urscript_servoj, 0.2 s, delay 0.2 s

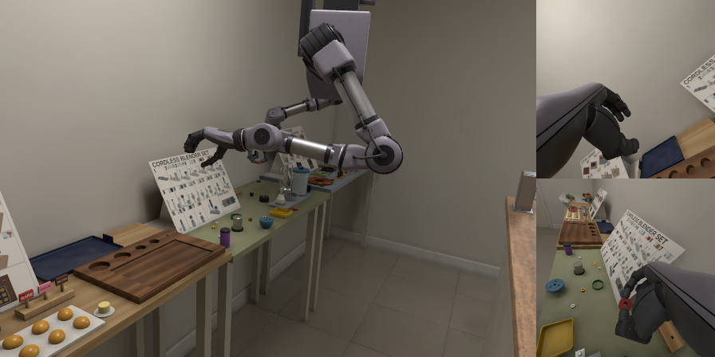R joints -31 63 111 91 -43 -25, 306 -384 984, -23 30 -93, 86 52 -4, 8, tips 16 28 108, 22 59 110, 5 44 67, -12 41 60, -27 39 54. L joints -40 17 139 0 -19 5, 370 280 1144, 67 -2 -74, -72 22 -66, 40, tips 15 -19 124, 23 -74 125, 5 -75 125, -13 -75 122, -34 -75 109. Torso joints 648. Base. Camera 1 1384 1393, 14 -96 -26, -99 -16 6
servoj([-0.5358, 1.0951, 1.9336, 1.5868, -0.7540, -0.4318]) # right
rq_move(233) # right
set_thumb([0.016, 0.028, 0.108]) # right
set_index([0.022, 0.059, 0.110]) # right
set_middle([0.005, 0.044, 0.067]) # right
set_ring([-0.012, 0.041, 0.060]) # right
set_little([-0.027, 0.039, 0.054]) # right
servoj([-0.7000, 0.3007, 2.4227, 0.0023, -0.3336, 0.0952]) # left
rq_move(148) # left
set_thumb([0.015, -0.019, 0.124]) # left
set_index([0.023, -0.074, 0.125]) # left
set_middle([0.005, -0.075, 0.125]) # left
set_ring([-0.013, -0.075, 0.122]) # left
set_little([-0.034, -0.075, 0.109]) # left
set_torso([0.648])
set_base([0.000, 0.000, 0.0000])

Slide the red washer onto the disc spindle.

servoj([-0.4985, 1.1541, 1.8269, 1.8044, -0.9757, -0.8367]) # right
rq_move(255) # right
set_thumb([0.017, 0.035, 0.106]) # right
set_index([0.022, 0.054, 0.107]) # right
set_middle([0.005, 0.044, 0.064]) # right
set_ring([-0.012, 0.042, 0.058]) # right
set_little([-0.027, 0.040, 0.052]) # right
servoj([-0.7001, 0.3013, 2.4224, -0.0001, -0.3336, 0.0975]) # left
set_middle([0.005, -0.074, 0.125]) # left
set_ring([-0.014, -0.075, 0.122]) # left
set_little([-0.034, -0.075, 0.110]) # left
